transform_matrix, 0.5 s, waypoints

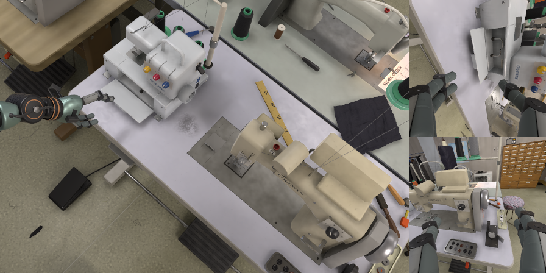R 624 -253 1009, 85 43 -30, 44 -90 -4, 126, tips 0 -75 146, 12 74 147, -12 74 147. L 454 559 840, 75 -5 -66, 65 -4 75, 75, tips 0 47 146, 12 -45 147, -12 -45 147. Camera 257 36 1860, 36 26 -90, 80 -58 15
right matrix: 0.288 0.439 0.851 0.624 0.096 -0.898 0.430 -0.253 0.953 -0.043 -0.300 1.009; gripper: 0.126; thumb: 0.000 -0.075 0.146; index: 0.012 0.074 0.147; middle: -0.012 0.074 0.147
left matrix: 0.067 0.655 0.753 0.454 0.998 -0.040 -0.054 0.559 -0.005 0.755 -0.656 0.840; gripper: 0.075; thumb: 0.000 0.047 0.146; index: 0.012 -0.045 0.147; middle: -0.012 -0.045 0.147

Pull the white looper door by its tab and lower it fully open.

done
